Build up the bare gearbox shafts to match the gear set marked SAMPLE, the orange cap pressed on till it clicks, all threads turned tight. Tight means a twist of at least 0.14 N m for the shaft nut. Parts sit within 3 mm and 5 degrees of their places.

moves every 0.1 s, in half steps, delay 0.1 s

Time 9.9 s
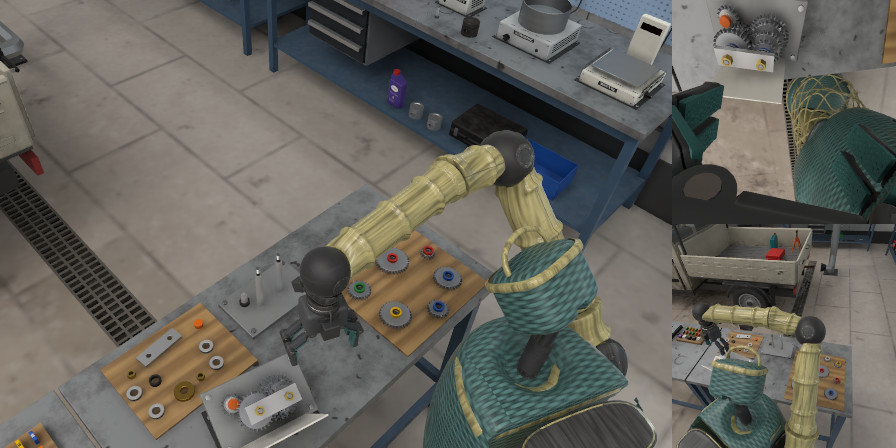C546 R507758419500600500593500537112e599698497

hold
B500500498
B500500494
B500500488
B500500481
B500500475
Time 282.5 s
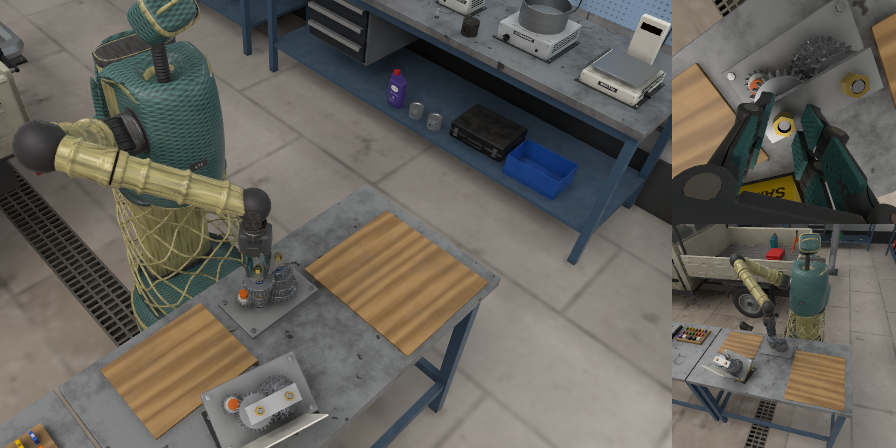C546 R464816518500600500600500497030e351717517

R501502502500388500500
R500500500500398500500e488542470
R499500503500410500500
R500500500500440500500
R501500502500474500500
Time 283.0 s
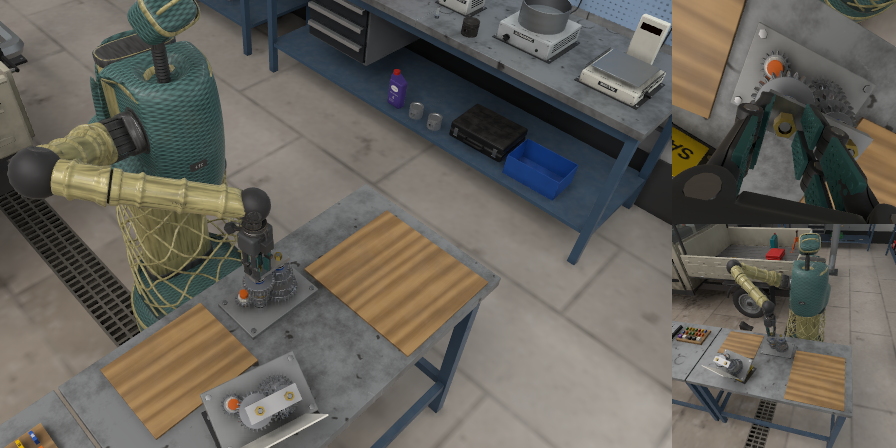C546 R464816518500600500554500584030e348729508

R501500502
hold
R500500500500500500470
hold
hold
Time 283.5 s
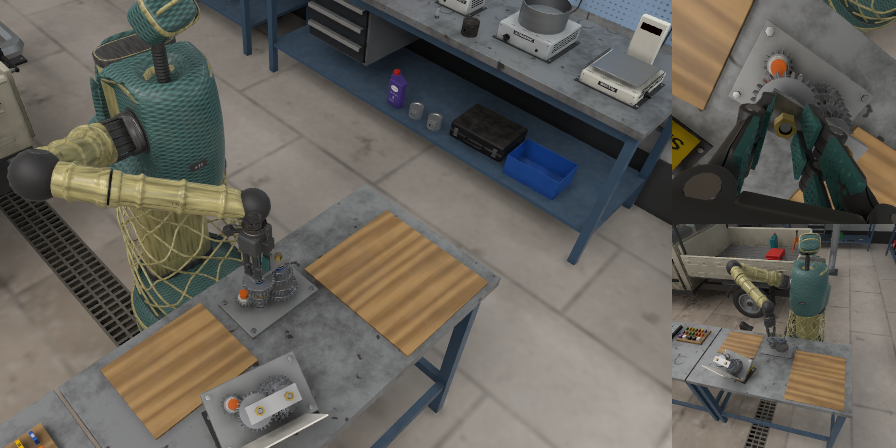C546 R464816518500600500549500587020e347730508

R500500500500502500500
hold
R500500500500526500500
R500500500500560500500e501482511
R500500500500586500500
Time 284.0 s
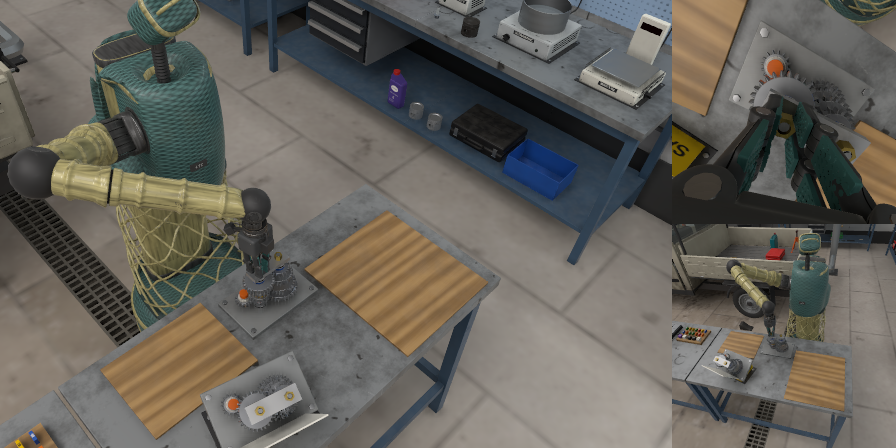C546 R464816518500600500561500580015e348729508

R500500500500602500500
R500500500500610500500e510456531
R500500500500612500500
R500500500500612500500
R500498500500612500500e518452540
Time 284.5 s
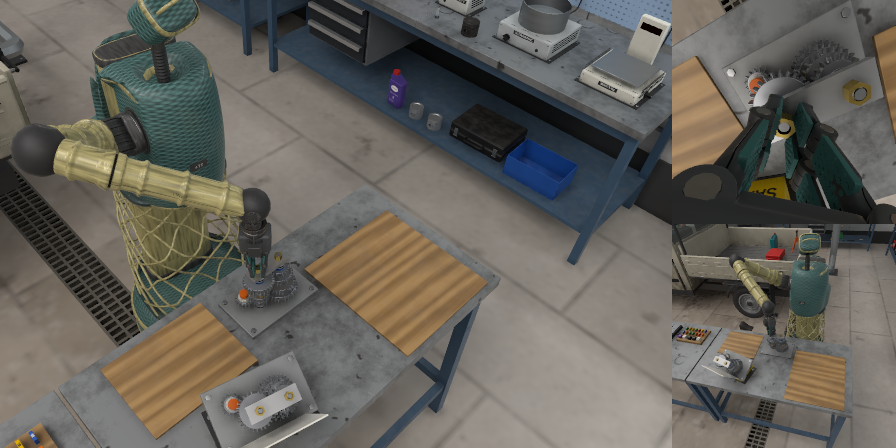C546 R464817518500600500600500495015e350719515

R500498500500614500500
R500498500500612500500
R500498500501612502500e529448552
R502498499501612502500
R502498499500612500500
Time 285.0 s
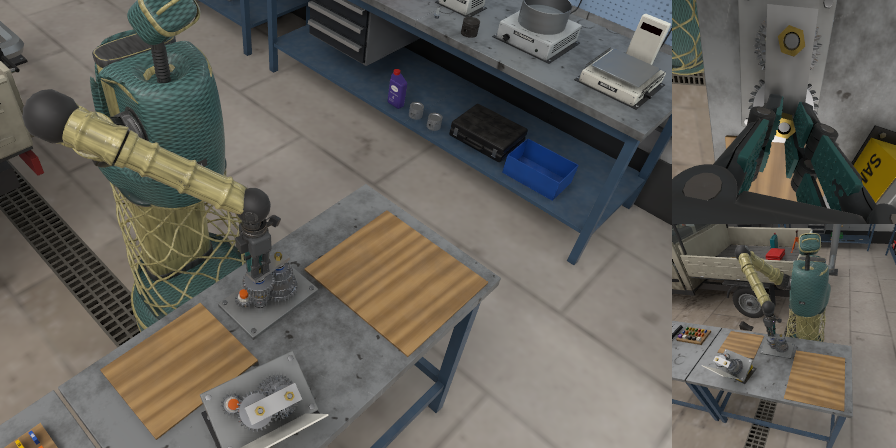C546 R464817518500600500545500411015e356705528

R502498499500612500500e540450567
R502498499501612502500
R502498499501610502500
R502498499500610500500e550460577
R503498501498612501500
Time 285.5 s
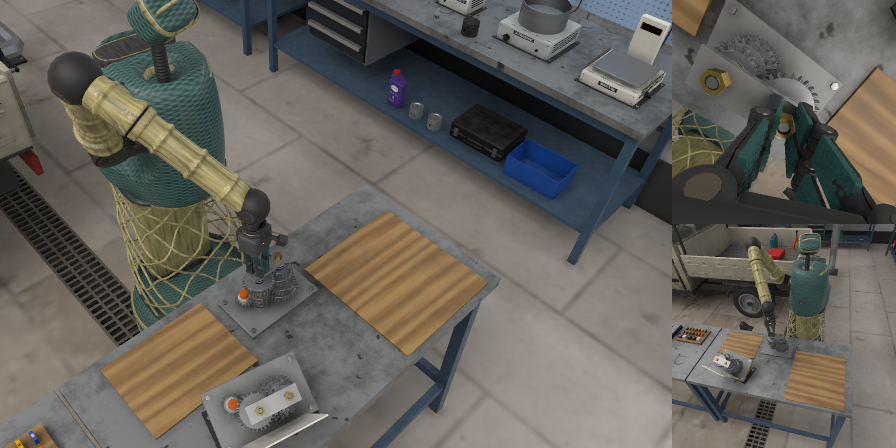C546 R464817518500600501446501416015e368692546

R502498499498612501500e559468581
R503498501500612500500
R502498499501612502500
R502498499501612502500
R503498501500612500500e565492583
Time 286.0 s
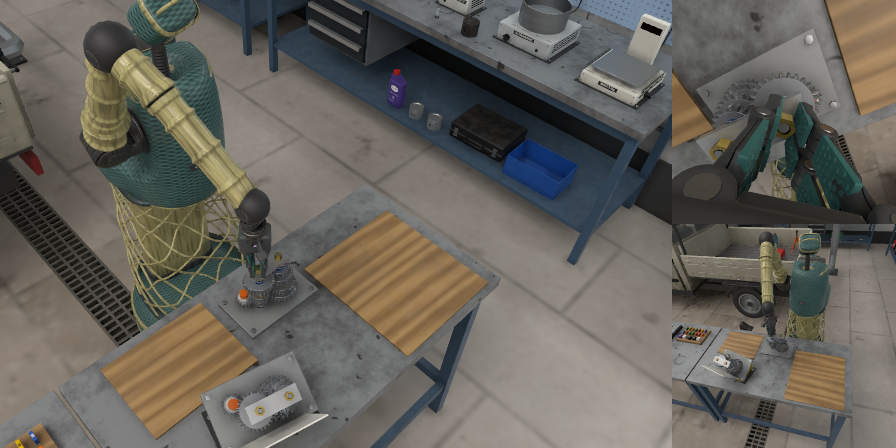C546 R464817518500600501400500505015e383685567

R503498501498612501500
R503498501498602501500
R503498501500590500500
R502498499500560500500
Re516502516
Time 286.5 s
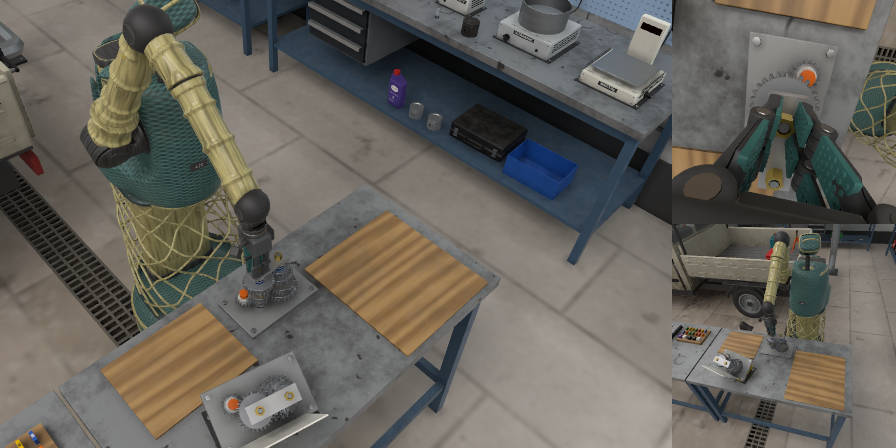C546 R464817518501600500445500583015e400684587

R502498499498504501500
hold
R500500500500500500500
hold
hold
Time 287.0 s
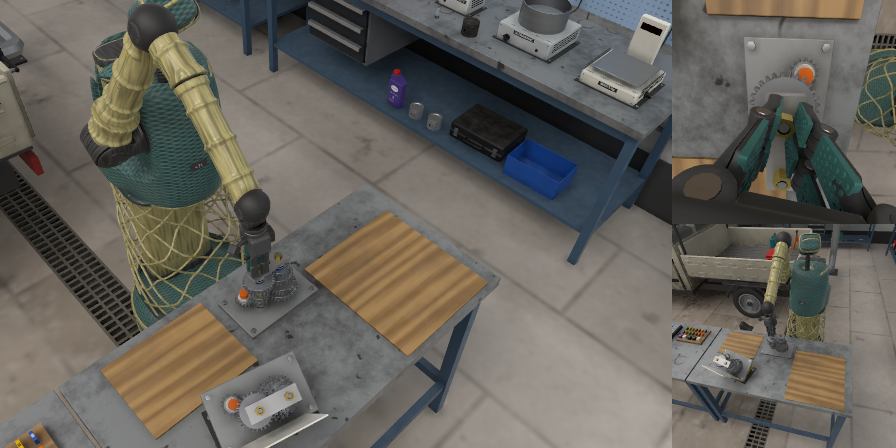C546 R464817518500600500450500587015e402684589

hold
hold
R500500500500500500500
hold
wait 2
R500500500500498500515
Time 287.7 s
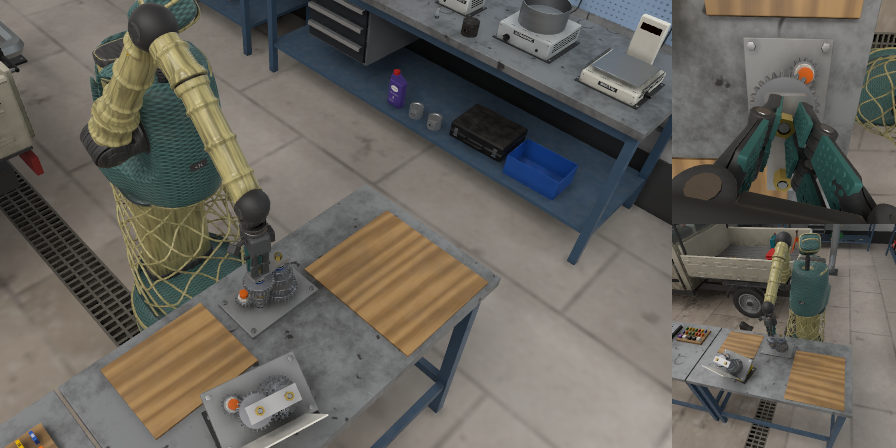C546 R464817518500600500451500587015e402685590

hold
hold
hold
R501500502500484500500
R501498502500452500500
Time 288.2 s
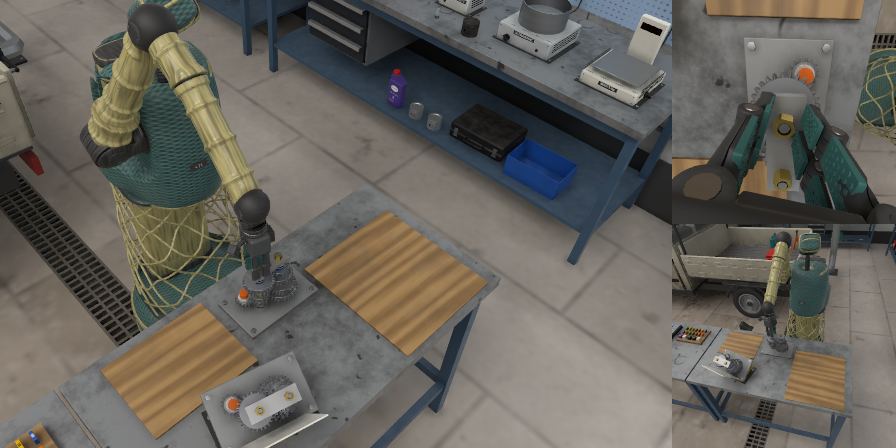C546 R464817518500600500449500586030e402684590

R502498499498422501500
R500498500498402501500
R501500502500392500500e434500418
R500500500500390500500
R499500498500388500500
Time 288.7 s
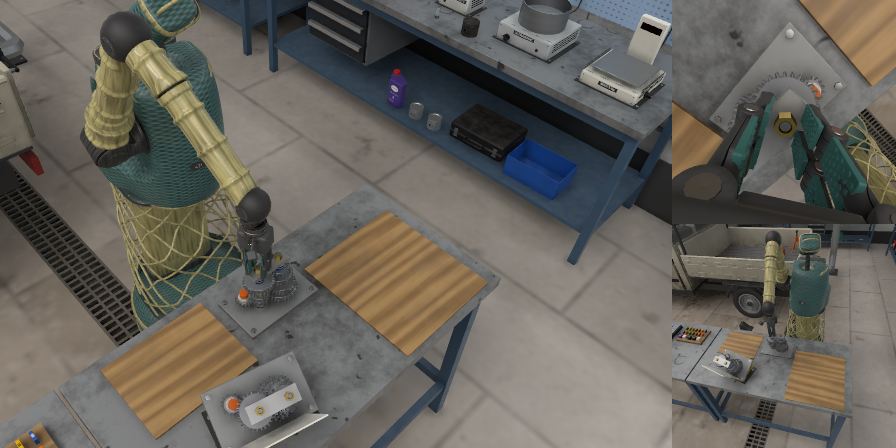C546 R464817518500600500402500522030e390683576

R500500500500390500500e437518416
R501500502500390500500
R500500500498388501500
R500500500500390500500e443534419
R499500503500390500500
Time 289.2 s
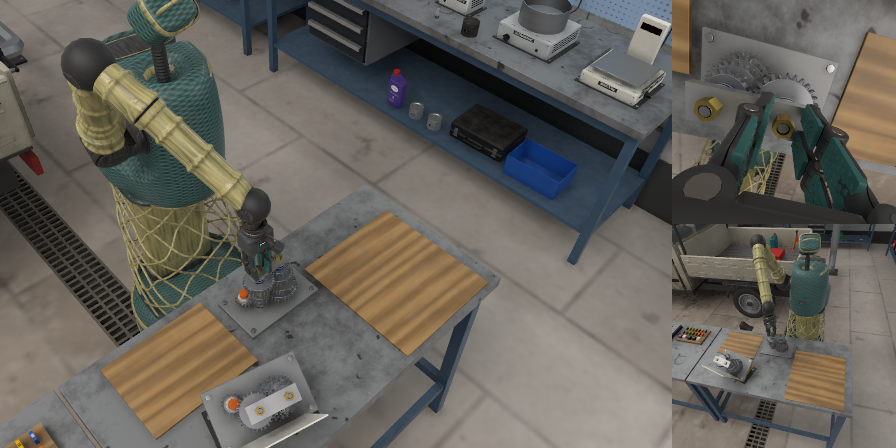C546 R464817518500600499433500426030e373688554

R500500500500390500500
R500500500500388500500e454548425
R501500502500390500500
R500500500500390500500e460554433
R500500500500388500500
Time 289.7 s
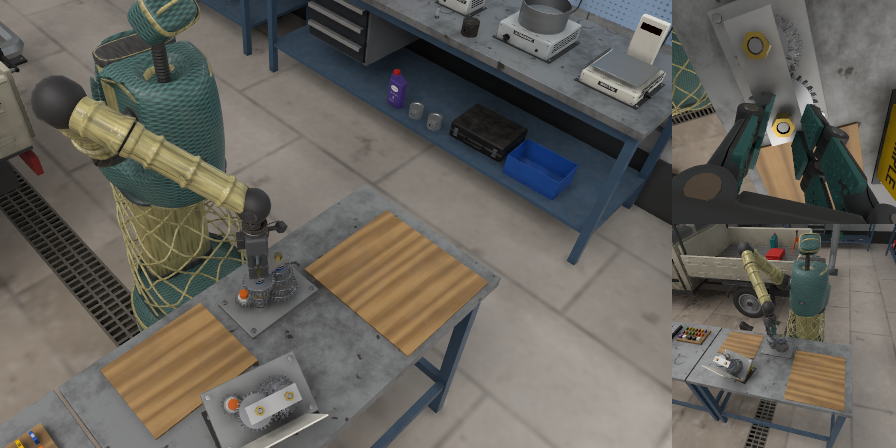C546 R464817518500600500520500402030e360700534

R500502500500388500500
R501502502500388500500e472552447
R501500502500388500500
R500500500500390500500
R500500500500388500500e479552459
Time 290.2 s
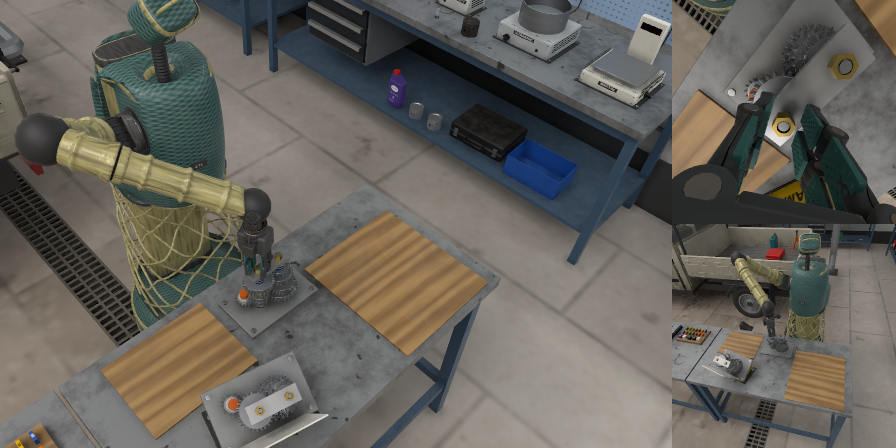C546 R464817518500600500598500478030e352714519

R499500503500388500500
R500502500500388500500
R501500502500392500500e487546468
R501500502500404500500
R500500500500426500500
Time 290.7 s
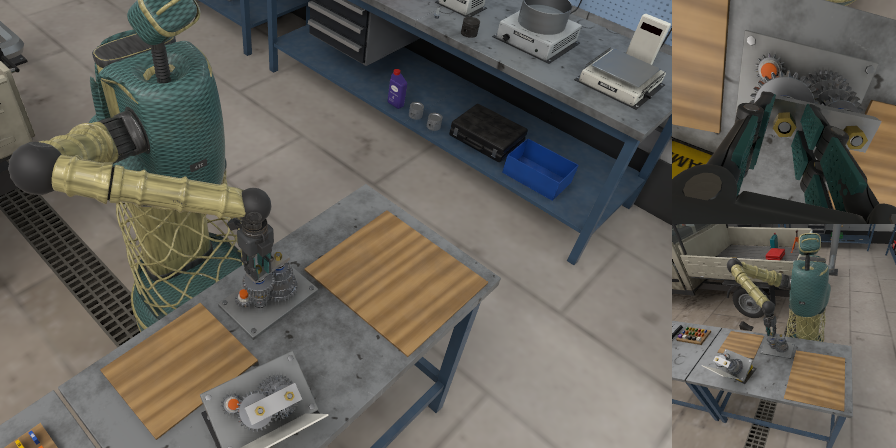C546 R464817518500600500569500572030e348727510

R500500500500462500500
hold
R501500502
hold
R500500500500500500470
hold
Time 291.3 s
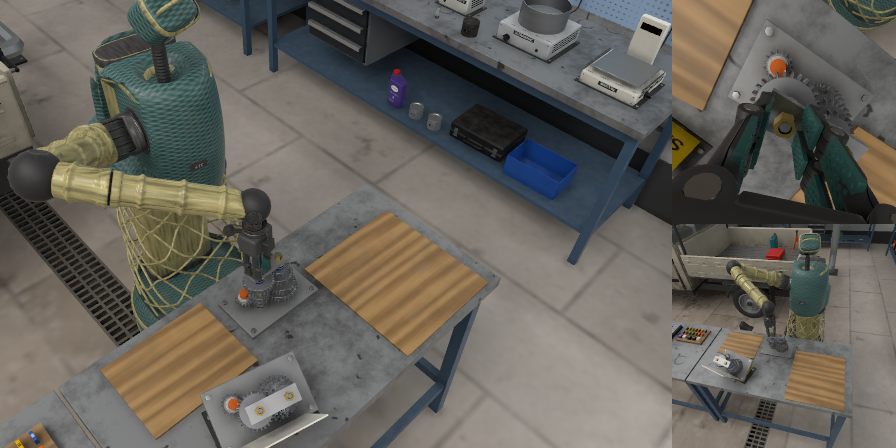C546 R464817518500600500549500587030e348730507

hold
hold
hold
hold
R500500500500514500500
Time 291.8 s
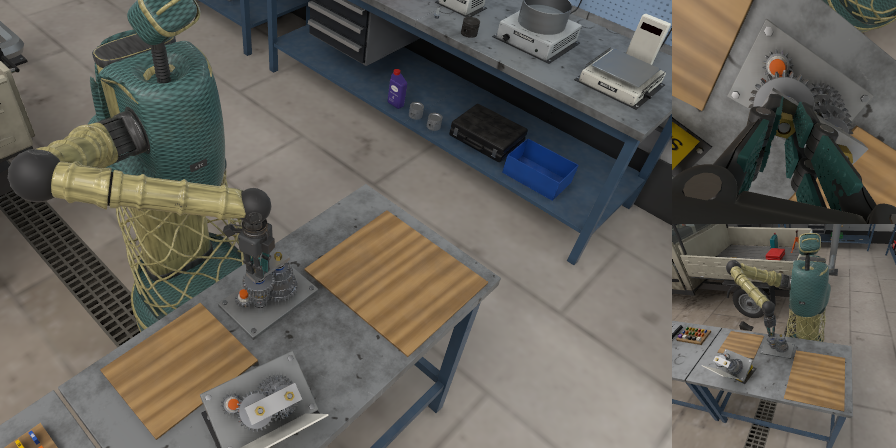C546 R464817518500600500549500587015e348731507

R500500500500546500500e499488507
R500500500500576500500
R500500500500598500500
R500500500500608500500e509456529
R500500500500612500500
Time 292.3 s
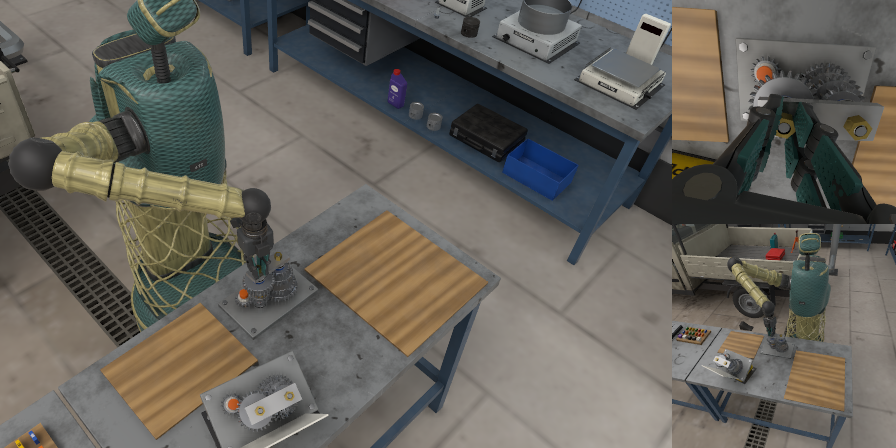C546 R464817518500600500590500544015e349725511

R500500500500612500500e514454533
R500498500500612500500
R500498500500612500500
R500498500500612500500e524450546
R500498500500612500500
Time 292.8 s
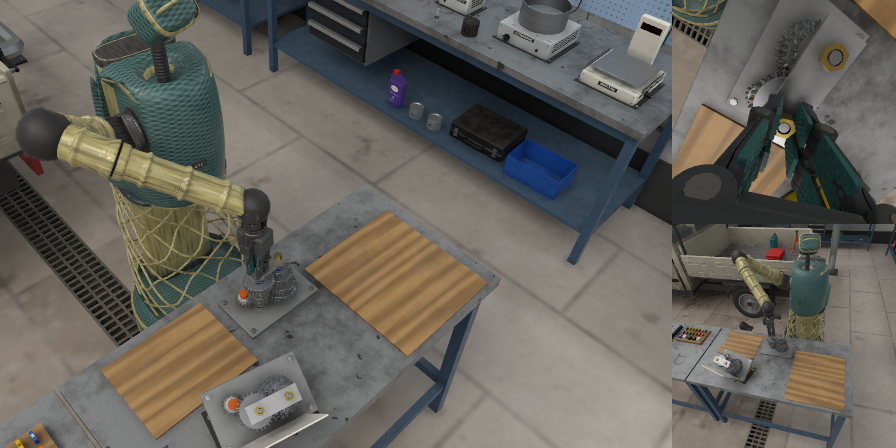C546 R464817518500600500583500444015e353712521

R500498500501612502500
R502498499501612502500e535448558
R502498499501612502500
R502498499500612500500
R502498499498612501500e545454573
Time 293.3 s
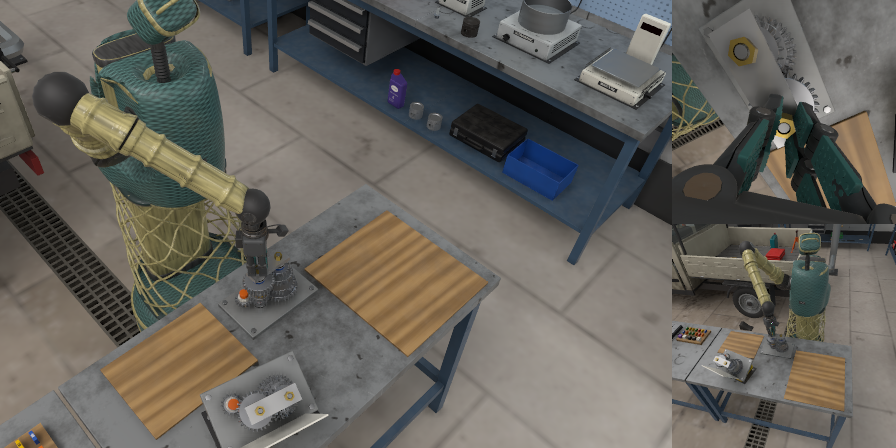C546 R464817518501600501492501400015e361699535

R502498499499612503500
R502498499501612502500
R503498501500612500500
R503498501498612501500
R503498501499612503500e563476584
